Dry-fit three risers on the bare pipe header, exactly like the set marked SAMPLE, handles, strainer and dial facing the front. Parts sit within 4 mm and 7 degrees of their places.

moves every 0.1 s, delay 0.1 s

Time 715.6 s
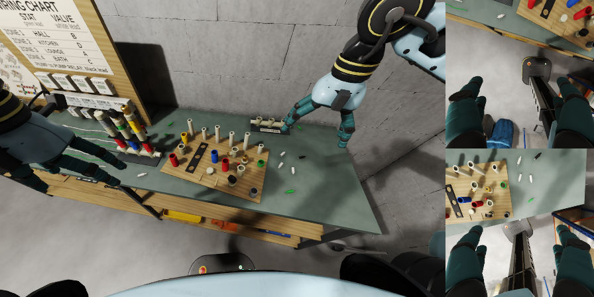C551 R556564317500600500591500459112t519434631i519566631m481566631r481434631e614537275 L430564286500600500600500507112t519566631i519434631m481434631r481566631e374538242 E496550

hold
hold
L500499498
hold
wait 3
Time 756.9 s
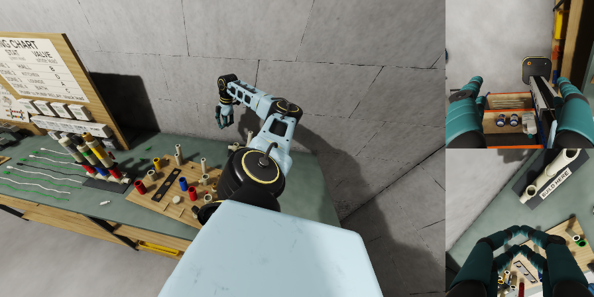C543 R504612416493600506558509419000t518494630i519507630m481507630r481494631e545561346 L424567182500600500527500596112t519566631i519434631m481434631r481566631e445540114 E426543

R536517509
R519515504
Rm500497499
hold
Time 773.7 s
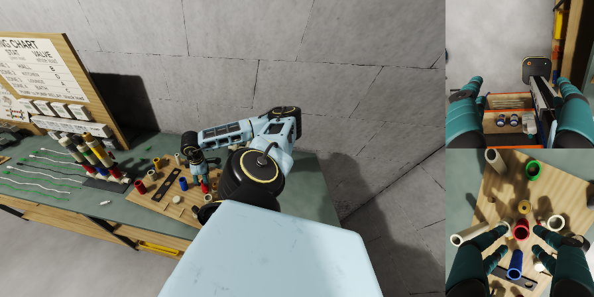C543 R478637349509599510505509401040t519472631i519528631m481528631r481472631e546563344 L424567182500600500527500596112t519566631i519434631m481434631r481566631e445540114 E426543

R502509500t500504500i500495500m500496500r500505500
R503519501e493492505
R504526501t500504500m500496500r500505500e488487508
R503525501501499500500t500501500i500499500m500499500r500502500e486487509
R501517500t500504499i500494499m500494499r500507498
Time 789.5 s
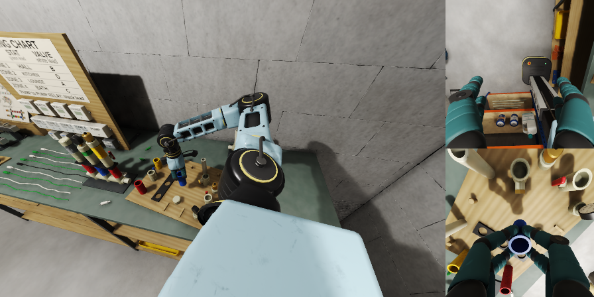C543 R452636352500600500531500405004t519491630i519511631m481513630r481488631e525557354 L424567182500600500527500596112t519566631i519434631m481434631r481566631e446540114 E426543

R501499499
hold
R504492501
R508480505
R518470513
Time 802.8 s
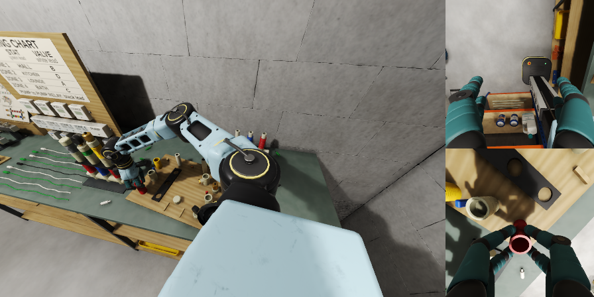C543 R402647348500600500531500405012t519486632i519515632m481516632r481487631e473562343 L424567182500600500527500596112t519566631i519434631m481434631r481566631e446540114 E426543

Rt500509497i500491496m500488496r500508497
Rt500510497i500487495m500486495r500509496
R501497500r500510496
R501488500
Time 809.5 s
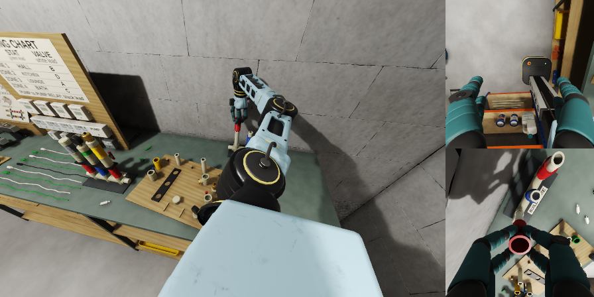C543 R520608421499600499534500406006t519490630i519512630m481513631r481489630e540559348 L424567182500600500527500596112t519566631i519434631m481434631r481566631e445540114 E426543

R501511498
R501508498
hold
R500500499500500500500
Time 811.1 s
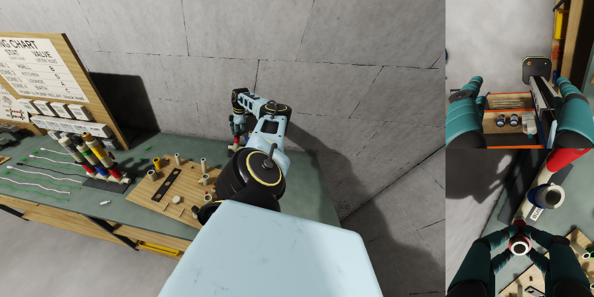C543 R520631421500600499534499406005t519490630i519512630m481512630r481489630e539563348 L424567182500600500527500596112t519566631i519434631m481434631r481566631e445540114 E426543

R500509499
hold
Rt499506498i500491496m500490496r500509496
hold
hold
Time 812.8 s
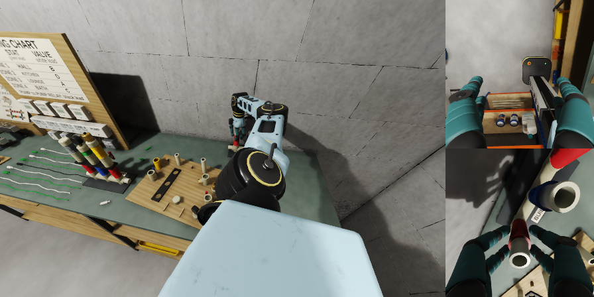C543 R520635421499600499534499406028t518478631i519522631m481522631r481478631e538563349 L424567182500600500527500596112t519566631i519434631m481434631r481566631e445540114 E426543

R495473497500499500500t500494500i500506500m500506500r500494500
R480470491500495500500t500484500i500516500m500516500r500484500e508499496
R462478485500491500500e503500499
R447490480500487500500e498500501
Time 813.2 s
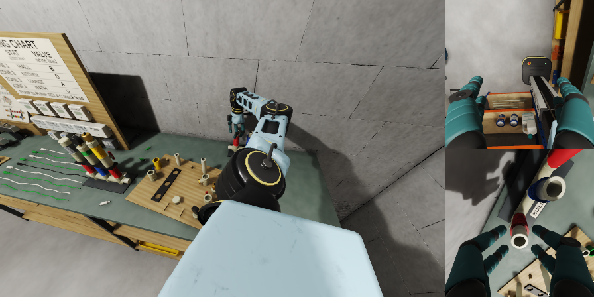C543 R516628420499600499536499407046t518468631i519530631m481530632r481470631e539563348 L424567182500600500527500596112t519566631i519434631m481434631r481566631e445540114 E426543

R440500477500486500500e494498502
R438506474500485500500e490496505
R438508472500485500500e487497505
R439508470500485501500
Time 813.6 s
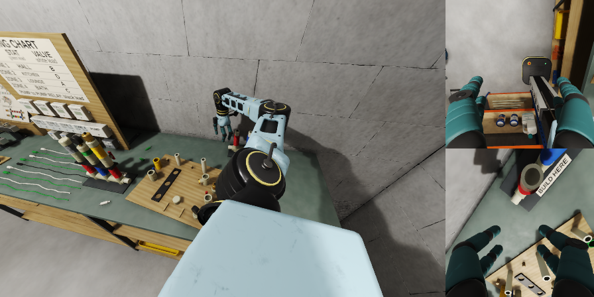C543 R497627413500600500551500414059t518462631i519537631m481538631r481463631e538562349 L424567182500600500527500596112t519566631i519434631m481434631r481566631e445540114 E426543

R441508468500485501500
R442508466500485501500
R443508464499485501500
R444508462499485501500
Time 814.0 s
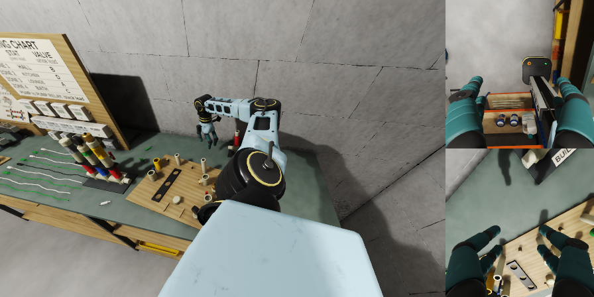C543 R477631403500600500565500424059t518462631i519538631m481538631r481462631e532561351 L424567182500600500527500596112t519566631i519434631m481434631r481566631e445540114 E426543

R446508459499484501500
R447507457500484501500
R448507455500484501500
R450509454500485501500
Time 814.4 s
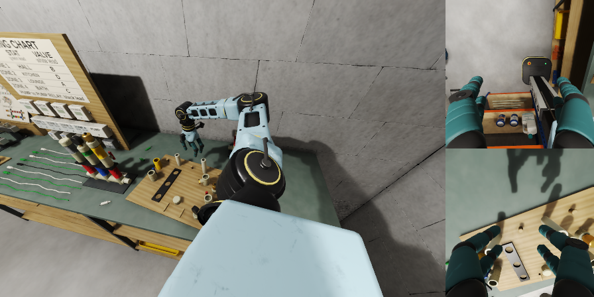C543 R458634389500600500578500437059t518462631i519538631m481538631r481462631e524557354 L424567182500600500527500596112t519566631i519434631m481434631r481566631e446540114 E426543

R452512453500485500500e465496504
R455515452500486500500e464500502 Le499501501
R457518451499486500500
R459521451499486501500
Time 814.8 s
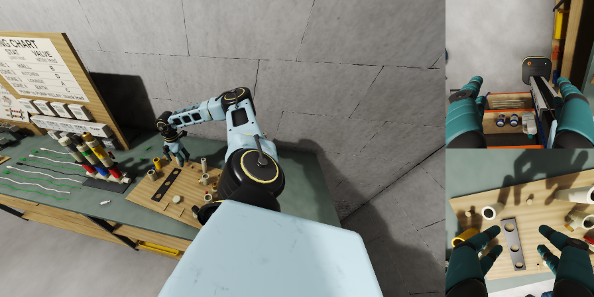C543 R442637374501600500587499452059t518462631i519538631m481538631r481462631e512555355 L424567182500600500527500596112t519566631i519434631m481434631r481566631e446540114 E426543

R462525454499486501500
R472529465500490501500
R483530478
R493522489500498501500
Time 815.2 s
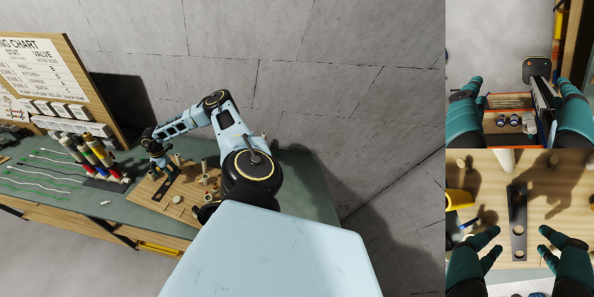C543 R430647360501600500594499465059t518462631i519538631m481538631r481462631e499556354 L424567182500600500527500596112t519566631i519434631m481434631r481566631e446540114 E426543

R498511496
hold
hold
hold
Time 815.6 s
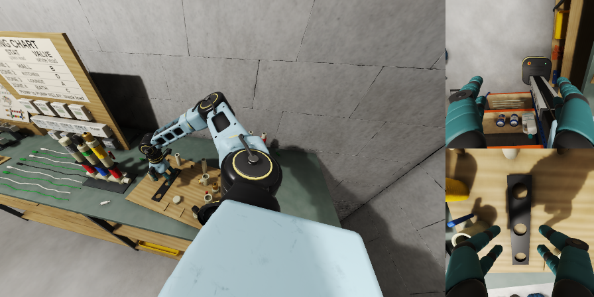C543 R429651358500600500594500465059t518462631i519538631m481538631r481462631e495558353 L424567182500600500527500596112t519566631i519434631m481434631r481566631e446540114 E426543

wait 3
R501500500
hold
R501500500
R501499500
hold
hold
R501506499t500502500i500497500m500497500r500503500
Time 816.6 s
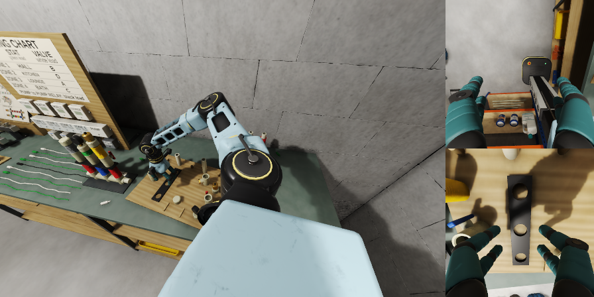C543 R429651359500600500594500465059t518462631i519538631m481538631r481462631e495558353 L424567182500600500527500596112t519566631i519434631m481434631r481566631e446540114 E426543

R502513499t500506499i500491499m500491499r500509499
R502518499t500502500i500497500m500497500r500503500
R502519499t500506500i500491499m500491499r500509499
R501519499t500500501i500501500m500501500r500498500
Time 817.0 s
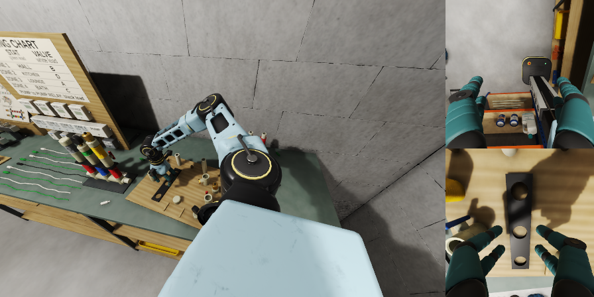C543 R429655359500600500594500465050t518466631i519533631m481533631r481468631e494559353 L424567182500600500527500596112t519566631i519434631m481434631r481566631e446540114 E426543

R501517499i500502500
R501512500t500498500
R501505500
hold
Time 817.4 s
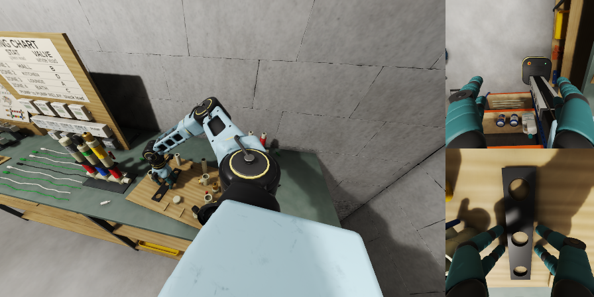C543 R429660359500600500594500465049t518467631i519533631m481533631r481467631e492561352 L424567182500600500527500596112t519566631i519434631m481434631r481566631e446540114 E426543

Rt500505500i500495500m500495500r500505500
hold
hold
Rt500505500i500495500m500495500r500505500
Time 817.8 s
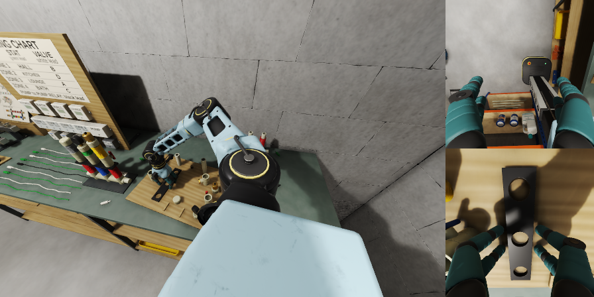C543 R429660359500600500594500465047t518468631i519531631m481531631r481469631e491562352 L424567182500600500527500596112t519566631i519434631m481434631r481566631e446540115 E426543

Rt500505500r500505500
Ri500495500m500495500
Rt500505500r500505500
Rt500505500i500501500m500500501r500499500
Rt500501500i500498500m500498500r500502500
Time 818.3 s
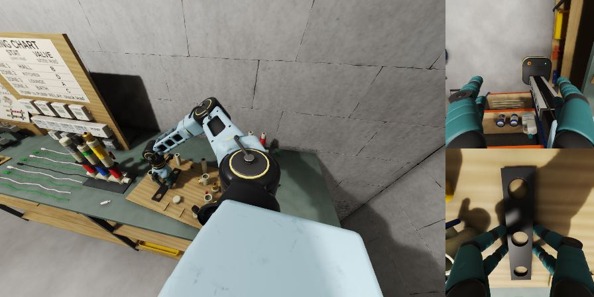C543 R428660359500600500594500466040t518473631i519529631m481529631r481473631e491562353 L424567182500600500527500596112t519566631i519434631m481434631r481566631e446540115 E426543

Rt500505499i500491498m500491498r500509498
Rt500509497i500484496m500484496r500516496
Rt500511497i500482495m500482495r500517495
R502501500
R502492500i500484496
R501480500m500484496
R501470500
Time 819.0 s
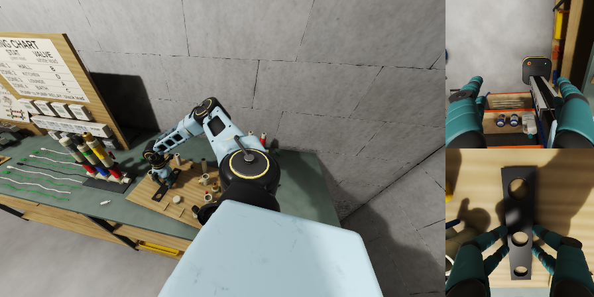C543 R429660359500600500594500465036t518474630i519527630m481527630r481474631e492561352 L424567182500600500527500596112t519566631i519434631m481434631r481566631e446540115 E426543

R501468499e509485503
R501477499e505490502
R501487499
hold
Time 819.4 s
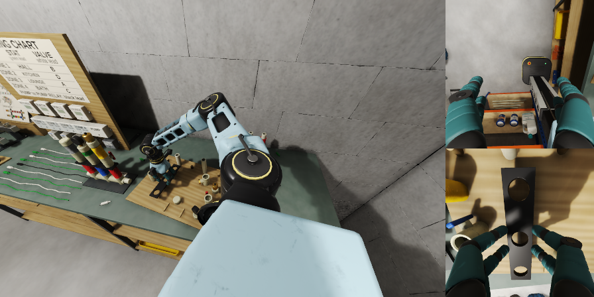C543 R429651359500600500594500465036t518474630i519526630m481527631r481474631e495558353 L424567182500600500527500596112t519566631i519434631m481434631r481566631e446541114 E426543

hold
hold
hold
R512488501500503500500
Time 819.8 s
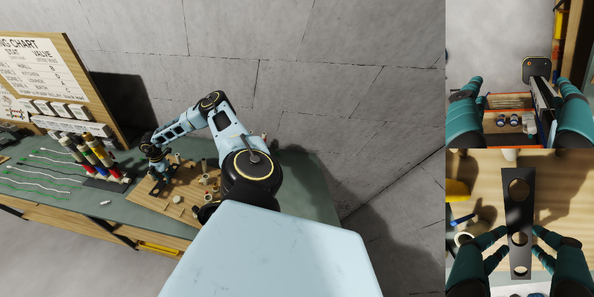C543 R429649359500600500594500465036t518474630i519526630m481527631r481474631e496557353 L424567182500600500527500596112t519566631i519434631m481434631r481566631e446540114 E426543

R524476504500507500500
R539464507500512500500
R550460509500515500500
R558459511500517500500
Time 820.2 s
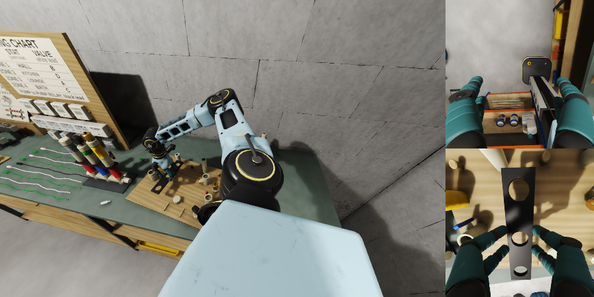C543 R435643360500600500591500459036t518474630i519526630m481527631r481474631e505555355 L424567182500600500527500596112t519566631i519434631m481434631r481566631e446540114 E426543

R561462513500518499500
R564469516500520499500
R566476518499522499500
R568483521499523499500e559515475
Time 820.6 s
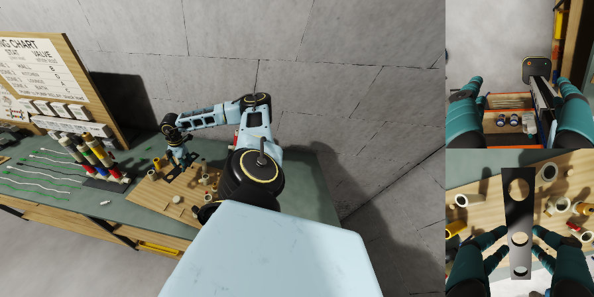C543 R454630364499600500581501442036t518474630i519526630m481527631r481474631e528558353 L424567182500600500527500596112t519566631i519434631m481434631r481566631e445540114 E426543

R569487524499524499500e553515472
R569489527500524499500e546513471
R568490529500524499500e540511471
R566489532500524498500e532509474
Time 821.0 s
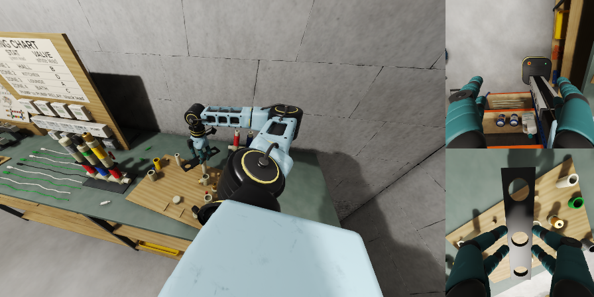C543 R477626372499600499562500422036t518474630i519526630m481527631r481474631e548563344 L424567182500600500527500596112t519566631i519434631m481434631r481566631e445540114 E426543

R565488534500524498500
R563488536500524499500
R562488539500523499500
R561488541500523499500e508500492
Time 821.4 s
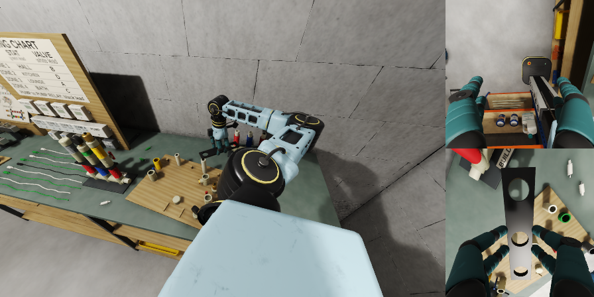C543 R498622383499600499539499408036t518474630i519526630m481527631r481474631e557566335 L424567182500600500527500596112t519566631i519434631m481434631r481566631e445540114 E426543

R559487544501523499500e502500498
R558488546501524499500e496498505
R555488548501523499500e490495511
R554488549501523499500e484492517
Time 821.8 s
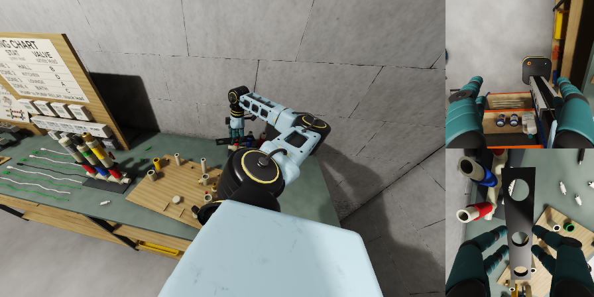C543 R518618398499600499513499401036t518474630i519526630m481527631r481474631e559565334 L424567182500600500527500596112t519566631i519434631m481434631r481566631e445540114 E426543

R550490549501522499500e477490522
R541500540501518499500e476492522
R530510529501513499500e479495517
R518511516e487499509
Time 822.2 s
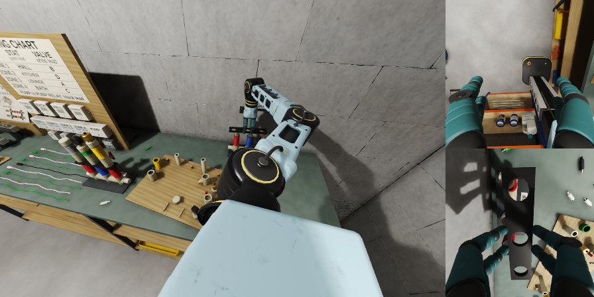C543 R534616414499600498488498401036t518474630i519526630m481527631r481474631e552563340 L424567182500600500527500596112t519566631i519434631m481434631r481566631e445540114 E426543

hold
R503501502
R501500500501501499500
hold
